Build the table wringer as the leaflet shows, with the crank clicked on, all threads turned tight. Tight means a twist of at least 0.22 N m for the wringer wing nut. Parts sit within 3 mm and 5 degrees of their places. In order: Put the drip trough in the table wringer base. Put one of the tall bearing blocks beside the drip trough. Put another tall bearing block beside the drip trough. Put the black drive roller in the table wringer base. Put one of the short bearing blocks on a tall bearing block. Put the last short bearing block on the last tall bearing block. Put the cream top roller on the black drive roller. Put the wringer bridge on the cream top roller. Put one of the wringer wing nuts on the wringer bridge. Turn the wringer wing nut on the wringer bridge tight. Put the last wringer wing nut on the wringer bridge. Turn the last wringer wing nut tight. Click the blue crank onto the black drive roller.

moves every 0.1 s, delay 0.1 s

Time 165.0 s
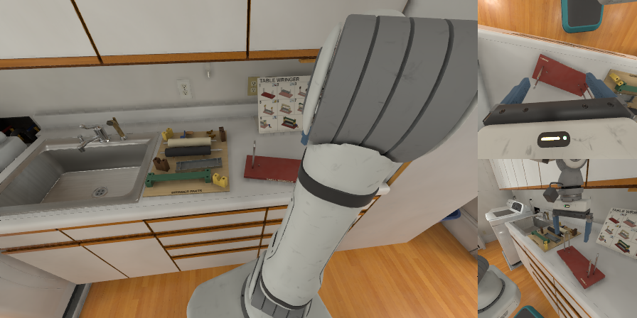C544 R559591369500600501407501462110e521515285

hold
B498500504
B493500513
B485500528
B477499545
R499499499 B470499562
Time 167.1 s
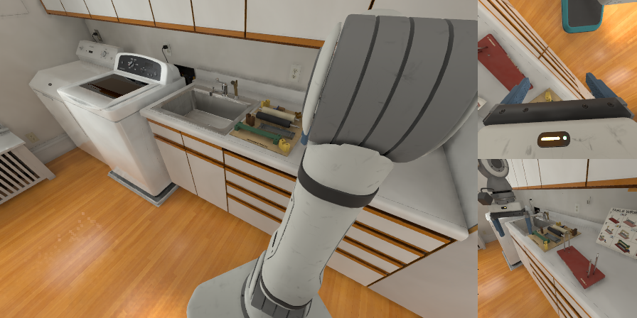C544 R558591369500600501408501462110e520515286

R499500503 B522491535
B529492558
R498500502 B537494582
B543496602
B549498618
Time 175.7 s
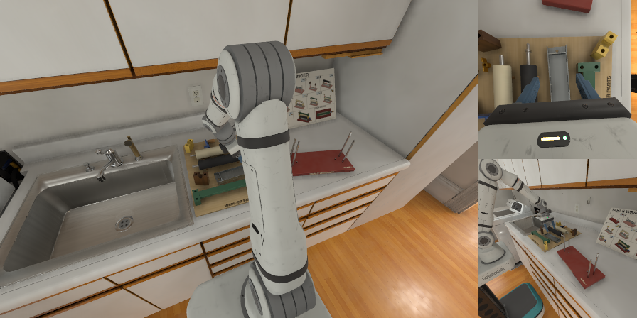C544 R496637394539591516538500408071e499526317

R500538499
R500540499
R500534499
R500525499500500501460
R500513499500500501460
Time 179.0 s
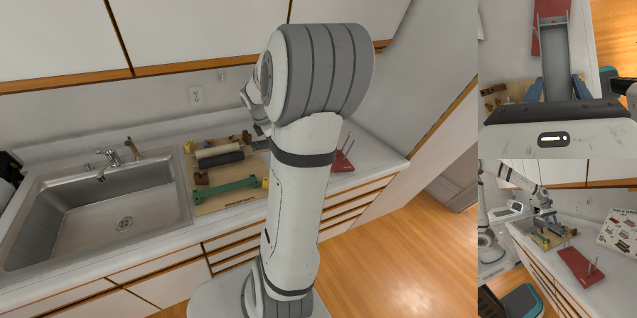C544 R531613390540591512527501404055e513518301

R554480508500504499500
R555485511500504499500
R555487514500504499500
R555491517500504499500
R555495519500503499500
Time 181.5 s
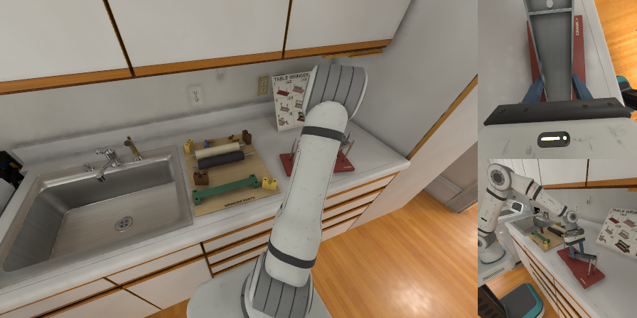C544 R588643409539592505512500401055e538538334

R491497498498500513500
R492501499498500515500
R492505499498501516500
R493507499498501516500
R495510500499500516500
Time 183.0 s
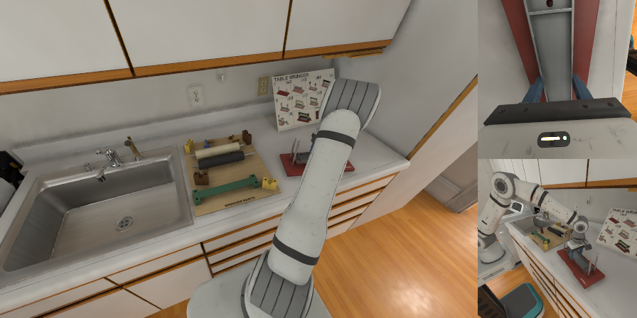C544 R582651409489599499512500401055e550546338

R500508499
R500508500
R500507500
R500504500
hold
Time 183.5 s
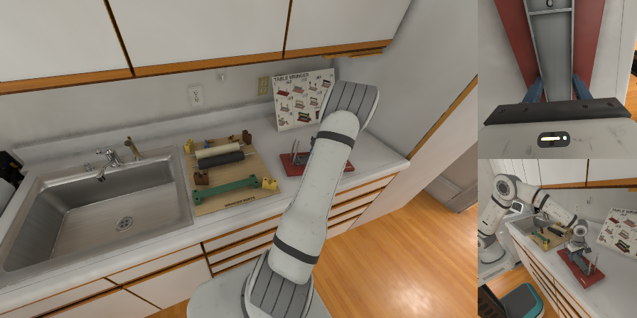C544 R582655409489599499512500401055e551548339

hold
R500501500500500500517
hold
hold
hold
hold
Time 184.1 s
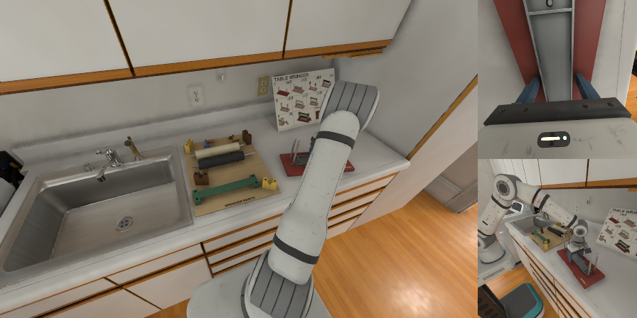C544 R582655409489599499512500401072e551548339

hold
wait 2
R500486500
R500472501500500499505
R496457504500499498500
R490452508501497496500
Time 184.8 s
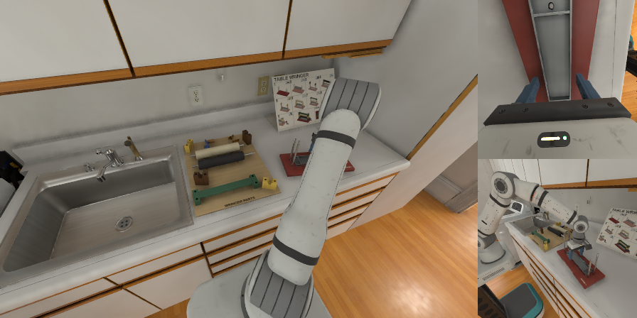C544 R582648409490600499512500401076e550546338

R482452515501494492500
R475457519502493489500
R469463524502492487500
R465468527503491486500
R461474527504490485500
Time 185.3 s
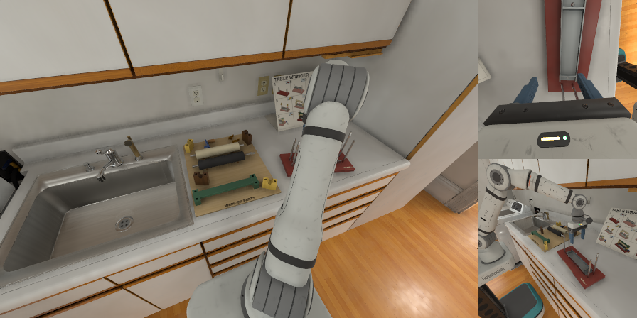C544 R571626418507600502523500403077e539538334

R458479526505489485500
R454488522505490485500
R451497519505490485500
R449508515505491487500
R450515512506491488500
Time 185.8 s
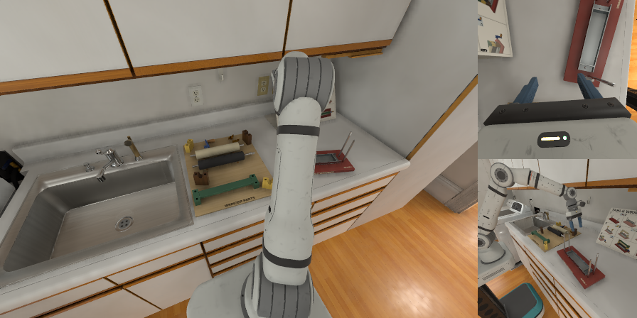C544 R547619429532594513540500408077e523535334

R451519512505493490500
R451520515504494492500
R452519521503496495500
R454517526502497497500
R457513529
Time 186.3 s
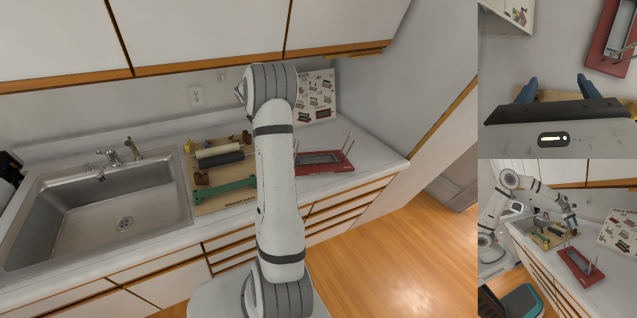C544 R522628438543587524549500413077e509539338

R459512530
R468509525
R477507518
R489502509501500500500
R496500503
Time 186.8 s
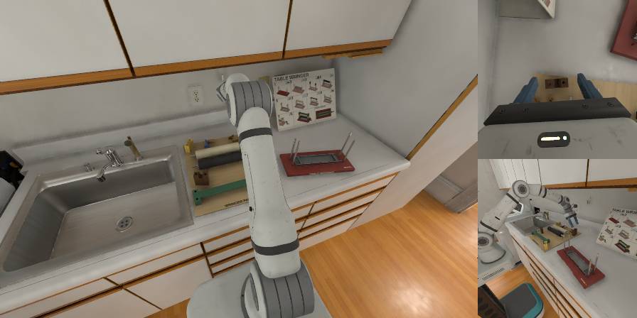C544 R505633450543587524550500413077e499551349

hold
hold
R501511500
R501523499
R501533499
R500534499
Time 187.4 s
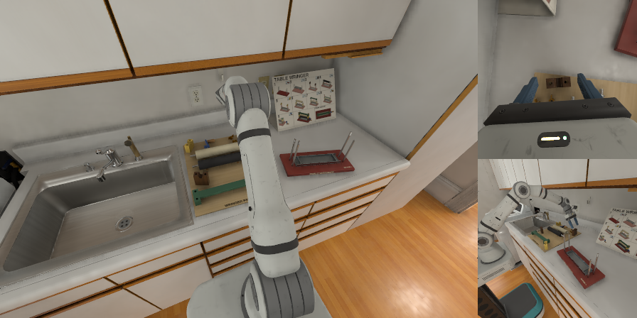C544 R505638450543587525550500413077e498553351

R500529499
R500521500500499500460
R500511500500499500460
R500505500500500500460
R500501500500500500460
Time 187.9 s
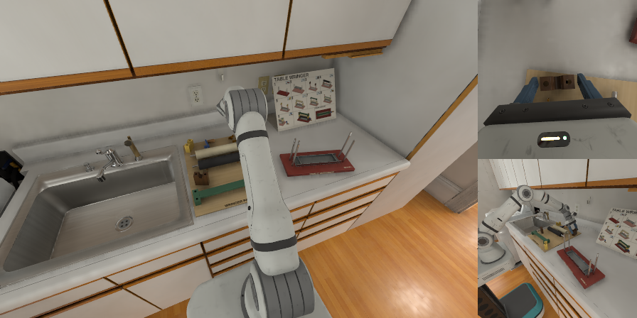C544 R505650450543587525550500414072e498558354

R500500499500500500460
R500500499500500500490
R500500500500500500490
R500500500500500500490
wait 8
R504492496500501500500
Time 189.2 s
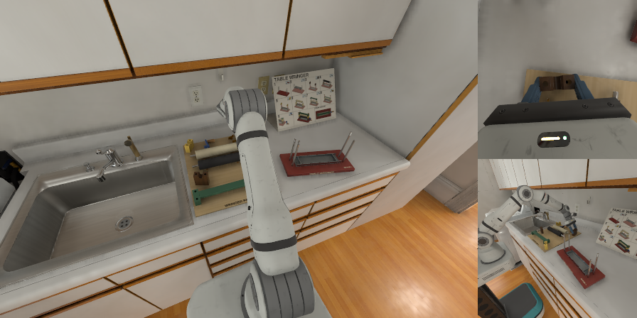C544 R505651450543587525550500413057e498558354

R509482491500502500500
R518471483500504500500
R525466477500506500500
R530465473500507500500
R532465470500508500500
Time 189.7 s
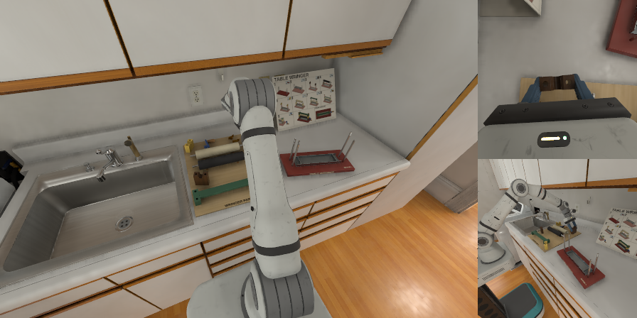C544 R513639443545587523545501410057e501550348

R533467468499509500500
R533468468499509500500
R534470468500510500500
R535472466500510499500
R536473465500510499500
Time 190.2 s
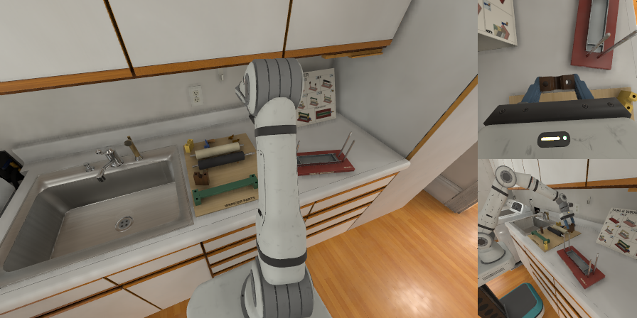C544 R530623427547587515530501405057e509536334

R536474465499511500500
R534474465499510500500
R530476467500509500500
R523479471500506500500
R516484479500504500500
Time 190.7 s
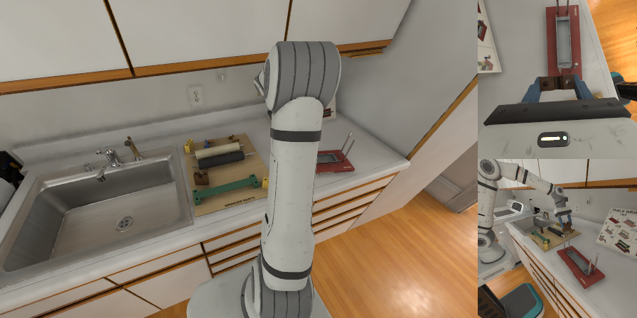C544 R547611409549587507514501401057e516526320

R508491489
hold
hold
hold
R509501501
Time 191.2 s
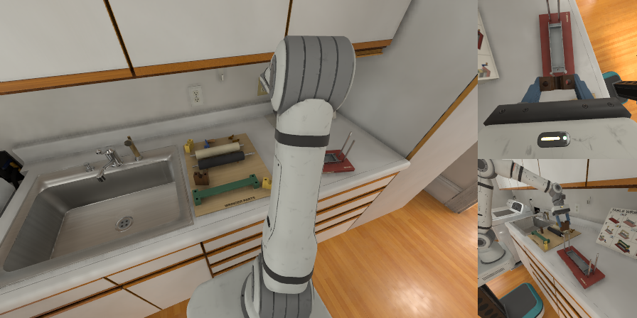C544 R550608405549587506511500401057e518524315

R518502501
R519505501
R512507501
R505510500
R502511500
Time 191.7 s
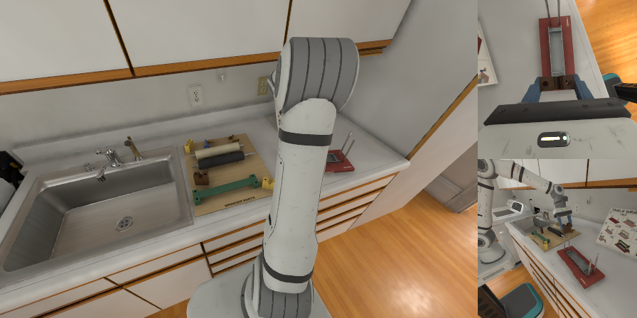C544 R557610406549587506511500401057e520524316

R501508500
hold
hold
hold
R500512500
R499525500
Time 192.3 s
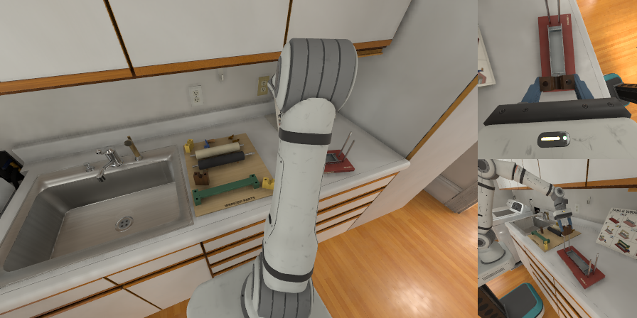C544 R557613406549587506511500401057e520525317

R500539500
R500545501
R500549500
R499548500
R499541500
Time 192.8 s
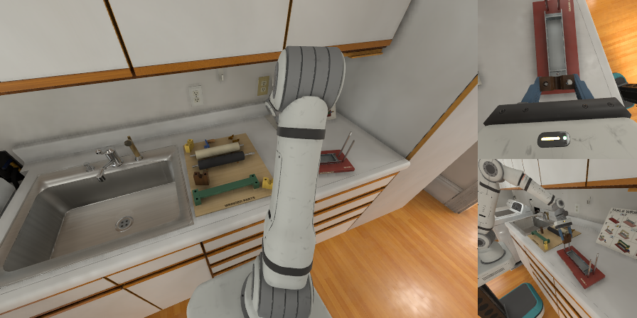C544 R557632406550587506511500401057e521529326

R499532500
R500522500
R500516500
R500508500
R500503500
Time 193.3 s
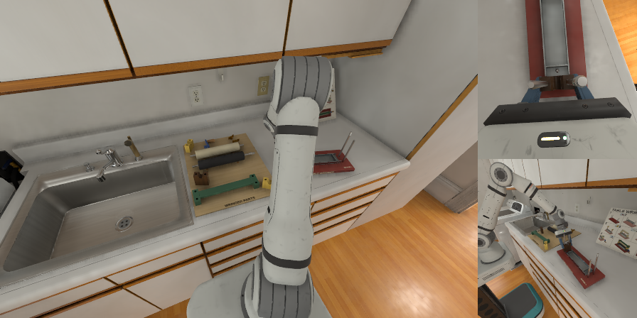C544 R557647406549587506511500401057e521535333

hold
hold
R500500500500499500518
hold
R500500500500500500500
hold
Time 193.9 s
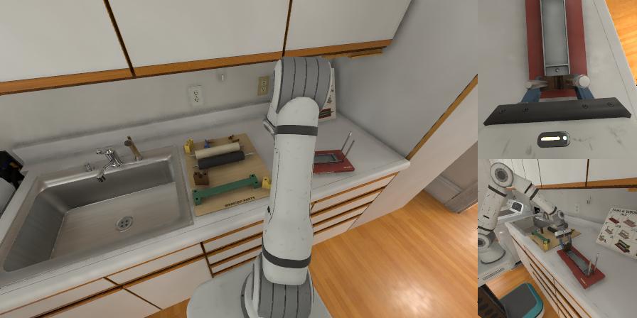C544 R557648406549587507512501401062e521535333

hold
hold
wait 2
R494487499500501500500
R486474497500503500503
R473466494500508500500
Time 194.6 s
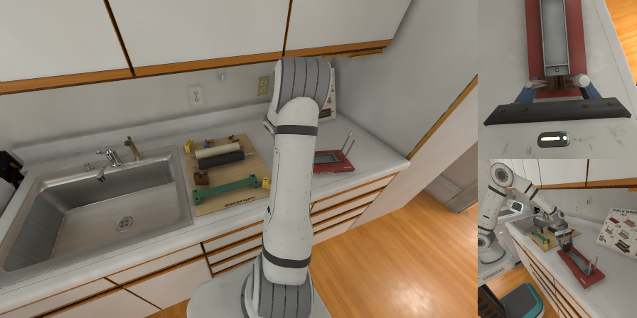C544 R556647406549587506511500401075e521534333

R462469490500515500500
R452479487500522500500
R446490483500527500500
R442496481500529500500
R441499481499530500500
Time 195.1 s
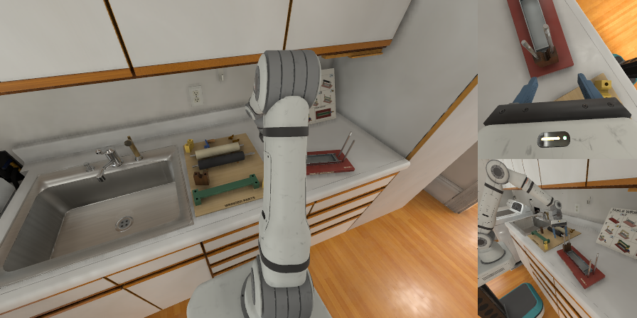C544 R536634400549587492483501402078e512531328

R441499482499530500500
R440500482499530500500
R440500482500530500500
R440500481500530500500
R440500482500530500500
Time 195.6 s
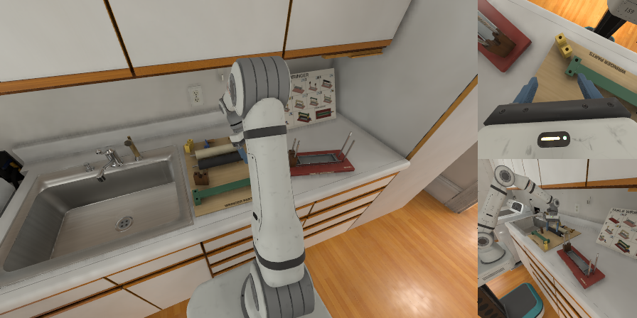C544 R506633391539587469436501423078e502535332

R439500483500530500500
R439499483500530500500
R439499483500530501500
R439500483500530501500
R441500485500529501500
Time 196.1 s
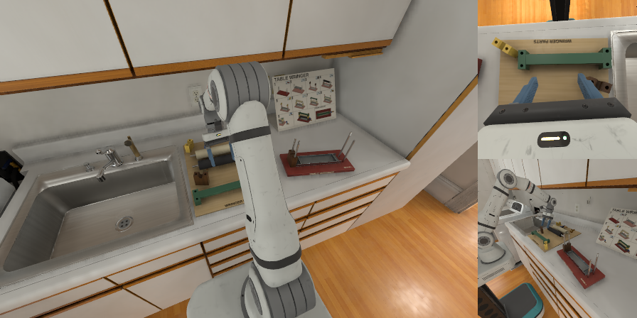C544 R475633382518587454406501465078e493537333

R451502488500525500500
R465503491500519500500
R481503495499511501500
R493501498
hold
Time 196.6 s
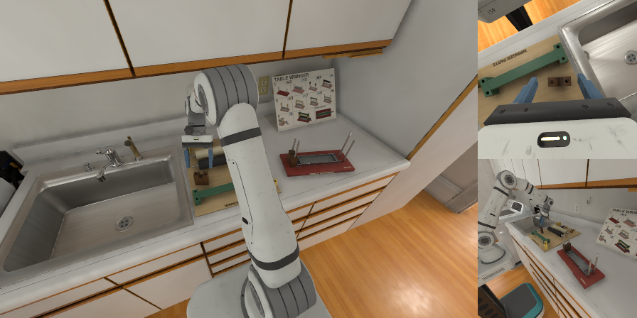C544 R454633376500586450400501501078e488538332

hold
R500511500502500500500
R500523500
R500533499502500500500
R500534500
